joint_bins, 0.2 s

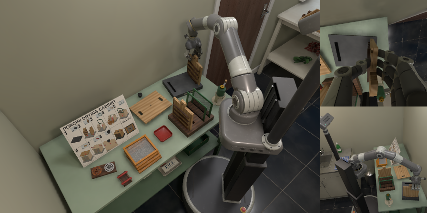R joints 70 57 7 66 -30 67 68, 320 -647 224, -7 -3 -100, -83 -55 7, 10, tips 0 -18 175, 30 16 178, 0 15 178, -30 15 178. Torso joints 982. Base. Camera 371 781 1357, 9 -63 -77, -99 -13 -1

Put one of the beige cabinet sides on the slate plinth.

128 130 128 127 128 127 128 0 128 128 128 128 128 128 128 128 128 128 128 128 128 128 128 128
